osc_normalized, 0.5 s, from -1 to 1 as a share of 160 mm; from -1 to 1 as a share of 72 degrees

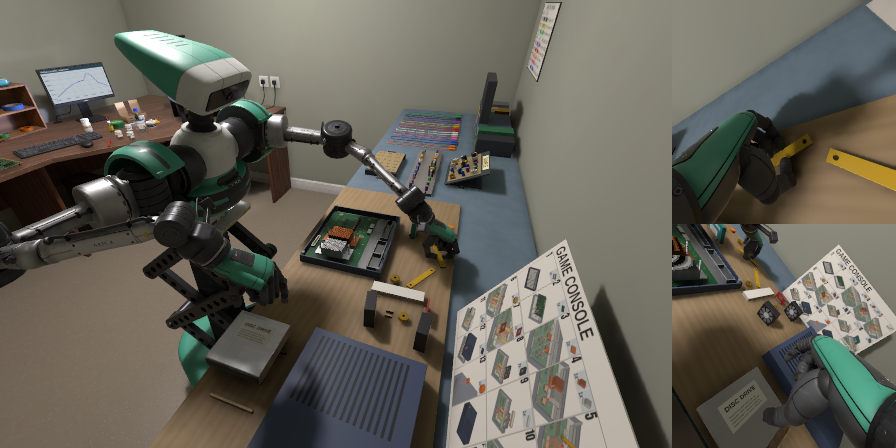R 400 -323 164, 0 0 -100, 91 42 0, 51, tips 15 2 124, 15 92 125, 6 43 74, -10 40 66, -22 39 59. L 721 120 6, 0 0 -100, -95 -32 0, 4, tips 18 -33 106, 19 -60 107, 6 -44 67, -10 -40 59, -21 -39 54. Base. Camera 698 -702 644, -29 78 -55, 94 34 -1

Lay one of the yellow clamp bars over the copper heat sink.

[0.000, 0.000, 0.000, 0.000, 0.000, 0.000, -0.06, 0.000, 0.000, 0.000, 0.000, 0.000, 0.000, 0.000, 0.000, 0.000, 0.000, 0.000, 0.000, 0.000, 0.000, 0.000, -0.009, -0.004, 0.189, 0.000, 0.001, -0.070, 1.00, 0.000, 0.000, 0.000, 0.000, 0.000, 0.000, 0.000, -0.007, -0.015, -0.005, -0.011, -0.008, 0.000, -0.010, -0.008, 0.000, 0.000, 0.000]
